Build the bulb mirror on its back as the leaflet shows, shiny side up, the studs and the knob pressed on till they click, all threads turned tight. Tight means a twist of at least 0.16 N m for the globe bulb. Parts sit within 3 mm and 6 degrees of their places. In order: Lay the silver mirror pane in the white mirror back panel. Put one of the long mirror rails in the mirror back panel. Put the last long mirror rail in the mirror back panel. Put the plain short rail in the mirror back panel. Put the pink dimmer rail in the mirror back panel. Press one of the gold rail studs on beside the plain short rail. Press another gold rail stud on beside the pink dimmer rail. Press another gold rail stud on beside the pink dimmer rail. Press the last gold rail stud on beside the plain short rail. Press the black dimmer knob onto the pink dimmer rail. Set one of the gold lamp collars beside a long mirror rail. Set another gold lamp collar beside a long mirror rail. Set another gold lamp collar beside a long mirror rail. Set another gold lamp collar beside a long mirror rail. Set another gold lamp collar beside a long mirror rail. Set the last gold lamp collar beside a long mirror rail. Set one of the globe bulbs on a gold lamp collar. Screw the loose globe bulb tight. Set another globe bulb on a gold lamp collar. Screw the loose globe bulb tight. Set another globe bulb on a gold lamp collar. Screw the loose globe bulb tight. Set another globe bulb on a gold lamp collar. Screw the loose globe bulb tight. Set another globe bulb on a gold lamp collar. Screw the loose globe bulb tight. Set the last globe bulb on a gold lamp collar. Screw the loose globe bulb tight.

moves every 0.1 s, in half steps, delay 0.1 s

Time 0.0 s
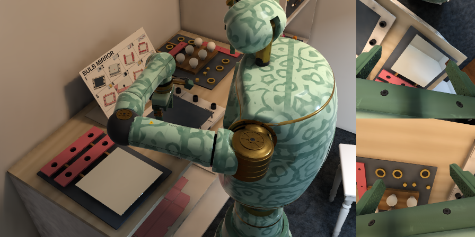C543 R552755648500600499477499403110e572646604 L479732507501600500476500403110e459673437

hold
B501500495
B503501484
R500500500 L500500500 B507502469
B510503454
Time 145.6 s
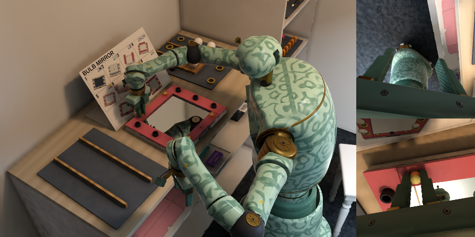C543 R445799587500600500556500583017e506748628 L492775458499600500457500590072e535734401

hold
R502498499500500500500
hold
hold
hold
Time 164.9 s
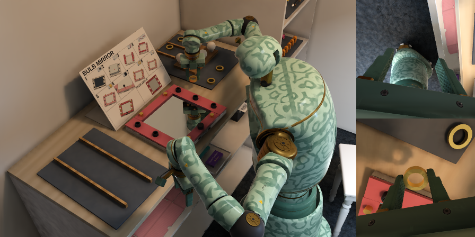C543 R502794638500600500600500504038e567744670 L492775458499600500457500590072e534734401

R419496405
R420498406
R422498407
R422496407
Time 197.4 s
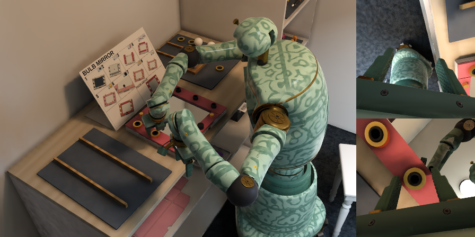C543 R463794559484593533591501541052e500737606 L493775489499600500458500591072e535734431

R523484608
R527488618
R530490623
R530490623
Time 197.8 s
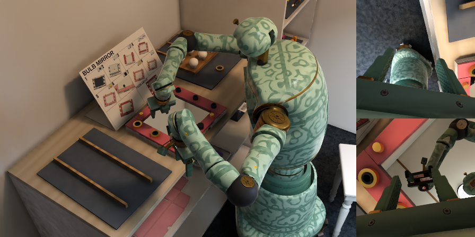C543 R467791582483593532591502542052e499733629 L493775489499600500458500591072e535734431

R528490624
R528492624
R530492623
R530490623
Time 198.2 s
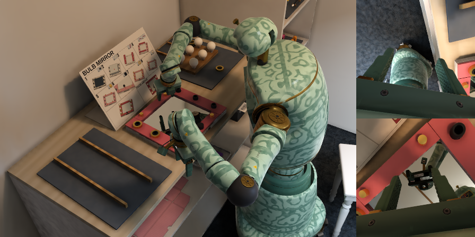C543 R473790608484593532591502542052e506731655 L493775489499600500458500591072e535734431

R528490624
R527492622
R530492623503500501500
R531490625
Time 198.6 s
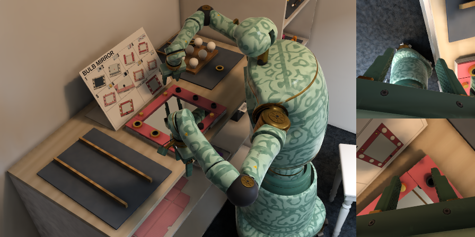C543 R479788634484593532591502542052e521730676 L493775489499600500458500591072e535734431

R530490623
R528490624499500498500
R529492621496500498500
R531492620494500494500
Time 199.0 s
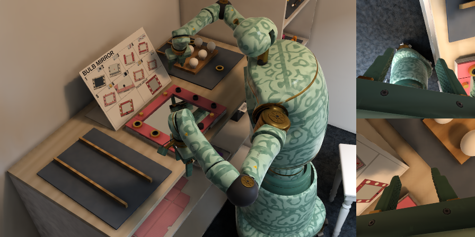C543 R485786659484594531591502542052e542731692 L493775489499600500458500591072e535734431

R531492620491498494500
R531492620489496493500
R532492619486496492500
R531492617485496491500
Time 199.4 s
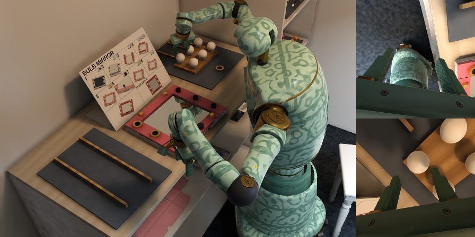C543 R491784685488597523590501544052e562736699 L493775489499600500458500591072e535734431

R530492616485494491500
R530490616485494491500
R531490617486496492500
R531492617486496492500
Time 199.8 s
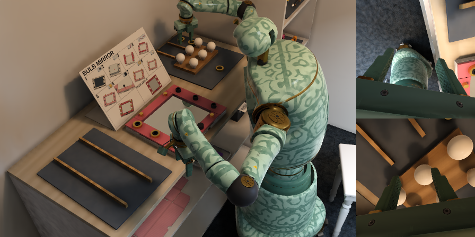C543 R497782710494599511588500547052e571739700 L493775489499600500458500591072e535734431

R531492617487496494500
R527500611490496495500
R523522592495498496500
R517544565498500497500
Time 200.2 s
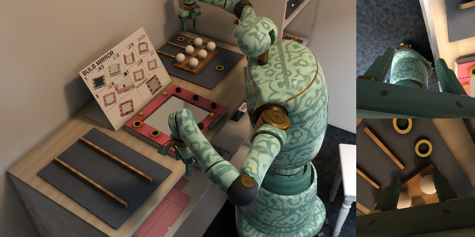C543 R503782734499600501587501550052e568738700 L493775489499600500458500591072e535734431

R510550534
R502544511
R498530501
R500518500
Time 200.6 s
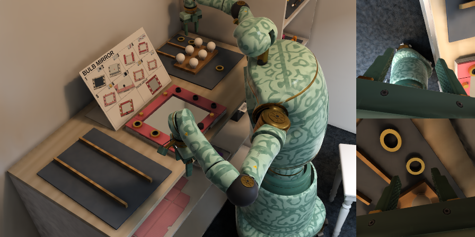C543 R504792740500600500587500550052e564739699 L493775489499600500458500591072e535734431

hold
hold
hold
R501512497
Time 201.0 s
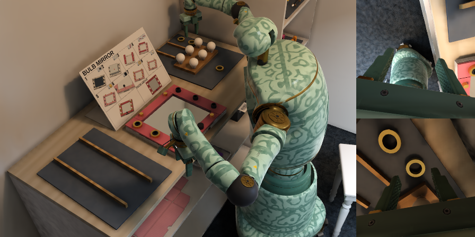C543 R504794740500600500587500550052e564740700 L493775489499600500458500591072e535734431

R502526496
R502536496
R502540496
R502538499
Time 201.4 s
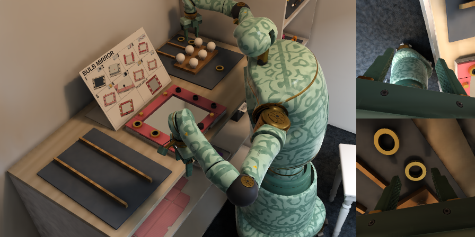C543 R504800739500600500587500550052e565741700 L493775489499600500458500591072e535734431

R500532500501500502500
R500522500
R502512499
hold
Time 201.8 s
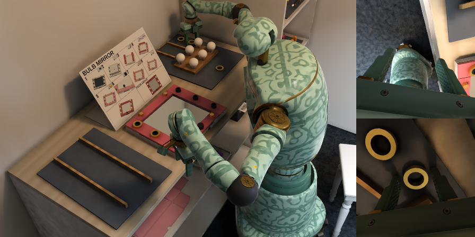C543 R504806739500600500587500550052e565742700 L493775489499600500458500591072e535734431

R500500500
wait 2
R502498499500500500460
R502498499500500500460
R500498500500500500461
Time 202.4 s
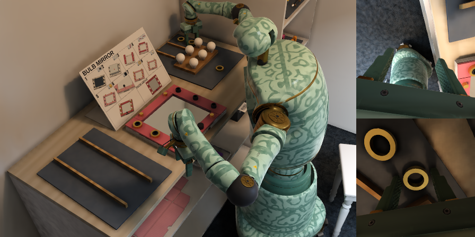C543 R504806739500600500587500550039e565743700 L493775489499600500458500591072e535734431

hold
hold
hold
R503496501
R502482499
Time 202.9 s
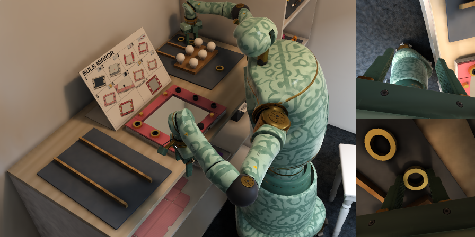C543 R504806739500600500587500550038e565743700 L493775489499600500458500591072e535734431

R502460499
R502438499
R500424493
R499422472
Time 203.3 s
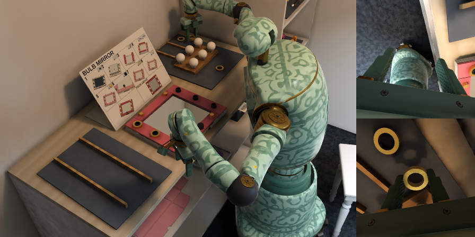C543 R504796739499600501587500550038e566741700 L493775489499600500458500591072e535734431

R499430446497500499500
R498454411
R499480385
R500496372
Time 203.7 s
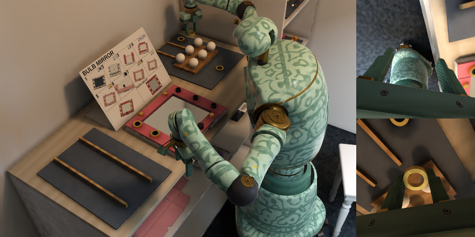C543 R504784725499600501587501550038e571740700 L493775489499600500458500591072e535734431

R498498369
R498500369
R497500367498498497500
R498502366
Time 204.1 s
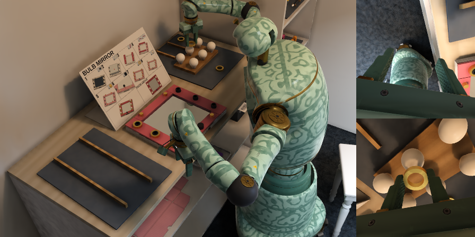C543 R504784698499600501587501550038e576741701 L493775489499600500458500591072e535734431

R498502366
R498500366
R498500366e447484498
R498500369e434478489
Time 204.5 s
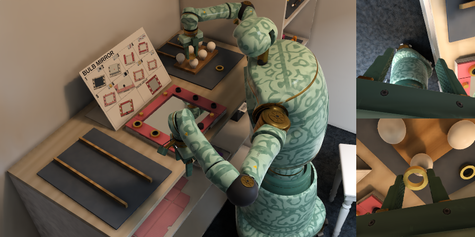C543 R504784670500600501586500550038e570740700 L493775489499600500458500591072e535734431

R498500369
R500502372
R498502381
R500502406
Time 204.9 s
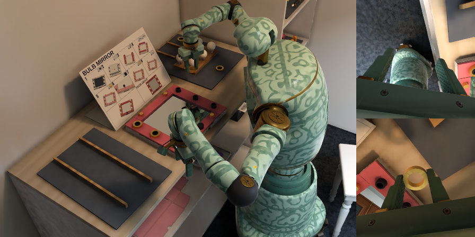C543 R503785643500600501586500550038e554736697 L493775489499600500458500591072e535734431

R501504431
R502508461
R501510483
R501508494
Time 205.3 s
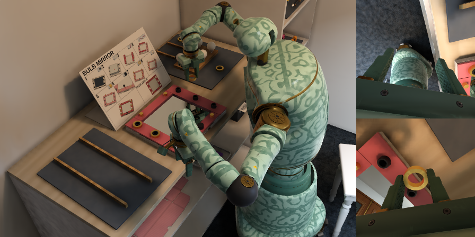C543 R503786631500600500586501550038e543735692 L493775489499600500458500591072e535734431

hold
hold
hold
R504500483
R506502465
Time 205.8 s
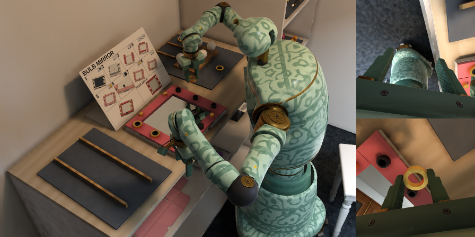C543 R503787631500600499586501550038e542736692 L493775489499600500458500591072e535734431

R509506450502500499500
R511508439
R511508439
R511506446
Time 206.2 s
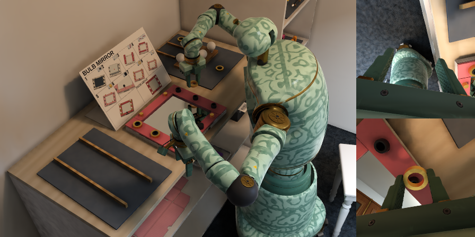C543 R505788621500600500586500550038e533736687 L493775489499600500458500591072e535734431

R506510465
R504514483
R501516494
R502514499e499500498
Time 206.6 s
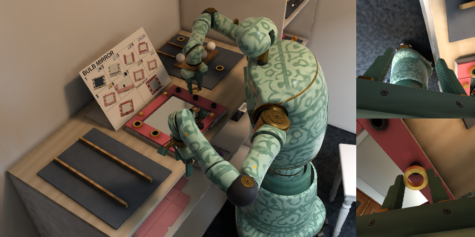C543 R506790613500600500586500550038e527737682 L493775489499600500458500591072e535734431

R501512502
R501512502
R501512502
R500512500
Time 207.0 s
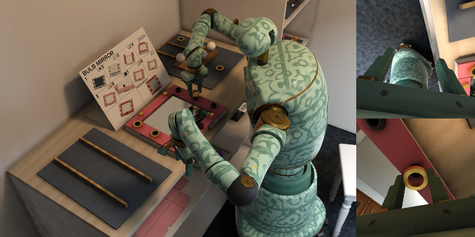C543 R506793613500600500586500550038e527738682 L493775489499600500458500591072e535734431

R500512500
R500512500
R503512501
R503510501
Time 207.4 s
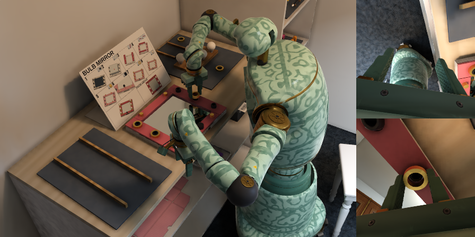C543 R506796613500600500586500550038e527740682 L493775489499600500458500591072e535734431

hold
R500500500
hold
hold
R500506500
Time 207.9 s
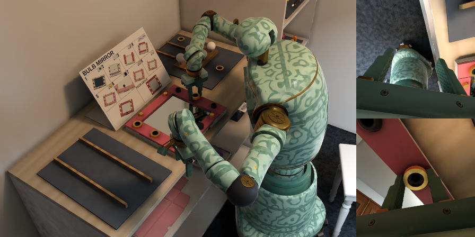C543 R506798613500600500586500550038e527740682 L493775489499600500458500591072e535734431

R500512500
R500512500
R502508499
hold
